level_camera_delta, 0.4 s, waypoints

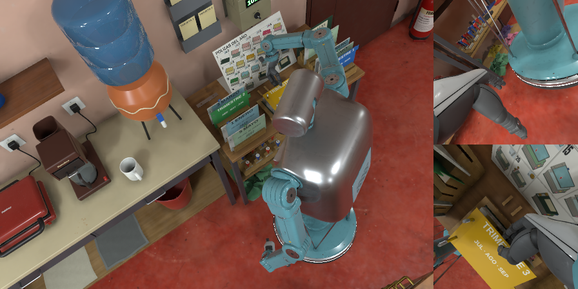R 68 1519 1156, 48 47 -74, -39 87 30, 10, tips 16 38 120, 21 64 126, 4 61 127. L -44 1921 385, 1 99 -14, 7 -14 -99, 96, tips 15 12 123, 21 -106 124, 4 -106 125. Base. Camera 2327, -15 87 48, 99 17 0

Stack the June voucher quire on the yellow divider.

R492499512507500505499t500500500i500499500m500500500 L500500500t500500500 B500500500
